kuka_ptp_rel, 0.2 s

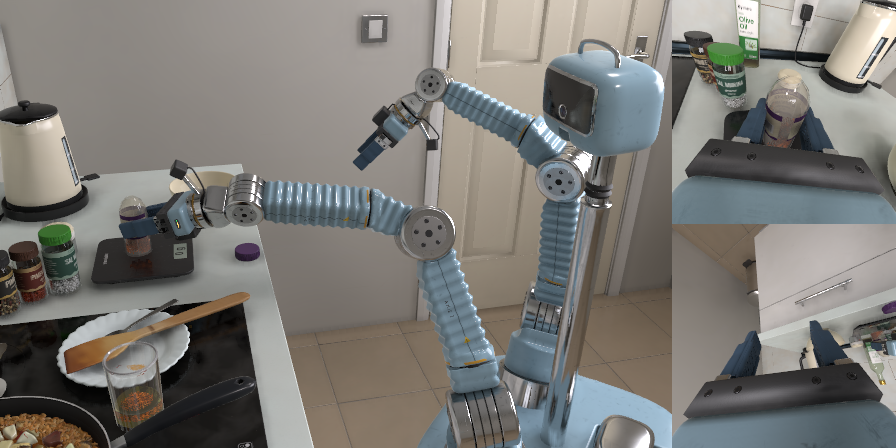R joints 78 -26 79 76 22 70 -22, 490 -96 1003, 61 27 -74, -40 92 0, 70. L joints 126 -42 83 74 50 23 156, 689 391 986, 88 40 -27, 42 -91 0, 46. Torso joints 249. Camera -215 1117 1524, 48 -76 -44, -84 -54 0

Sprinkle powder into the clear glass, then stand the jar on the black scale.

L: PTP_REL {A1 0.00, A2 0.24, A3 0.54, A4 0.66, A5 0.17, A6 -0.79, A7 -0.59}
L: GRIP(36.4)
